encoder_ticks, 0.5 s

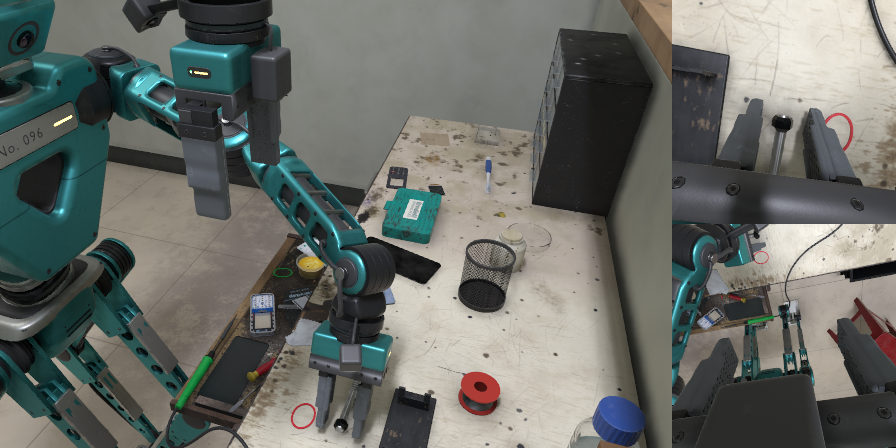R joints 141 17 -126 62 -41 101 -146, 492 -149 396, 0 0 -100, 0 -100 0, 94. L joints 85 -14 -118 23 -47 64 -61, 580 -100 22, 0 -38 -93, -100 0 0, 38. Torso joints 126. Camera 700 -532 627, -25 80 -55, 95 31 2
3648,2239,618,2749,1580,3194,385,94,3019,1883,709,2315,1512,2772,1356,38,126

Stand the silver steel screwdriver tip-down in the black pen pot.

3648,2239,618,2749,1580,3194,385,94,3010,1874,708,2298,1510,2771,1350,0,126
